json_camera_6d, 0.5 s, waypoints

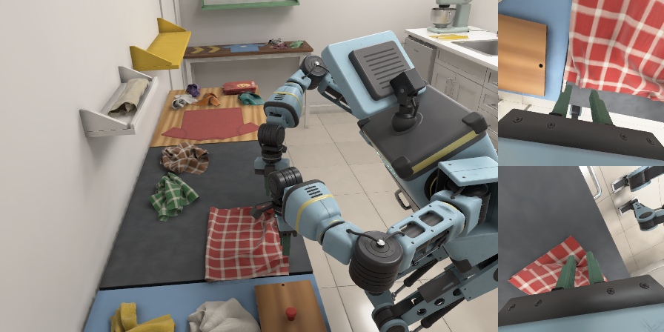R 82 92 1391, 5 93 36, 96 6 -27, 21. L 101 226 1140, 4 89 46, -7 -46 89, 34. Base. Camera 1600, -4 -88 -46
{"right": {"position": [0.082, 0.092, 1.391], "rotation": [0.270, -0.357, 0.894, 0.962, 0.056, -0.268], "gripper": 0.021}, "left": {"position": [0.101, 0.226, 1.140], "rotation": [-0.997, 0.066, -0.045, -0.071, -0.458, 0.886], "gripper": 0.034}, "base": [0.000, 0.000, 0.000]}

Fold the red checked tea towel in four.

{"right": {"position": [0.082, 0.091, 1.390], "rotation": [0.271, -0.357, 0.894, 0.961, 0.057, -0.269], "gripper": 0.021}, "left": {"position": [0.101, 0.226, 1.140], "rotation": [-0.997, 0.065, -0.045, -0.070, -0.457, 0.886], "gripper": 0.034}, "base": [0.038, 0.004, 0.000]}
